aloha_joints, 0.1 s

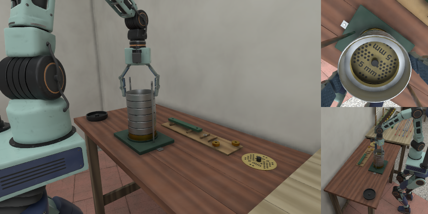R joints -45 10 -29 118 6 53 -37, 402 125 203, 0 0 -100, 76 -65 0, 119. Torso joints 320. Base. Camera -24 -561 373, 59 76 -27, 79 -62 -2
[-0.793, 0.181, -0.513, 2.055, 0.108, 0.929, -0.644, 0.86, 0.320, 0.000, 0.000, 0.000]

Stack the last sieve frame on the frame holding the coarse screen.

[-0.793, 0.182, -0.512, 2.056, 0.109, 0.926, -0.645, 1.00, 0.320, 0.000, 0.000, 0.000]
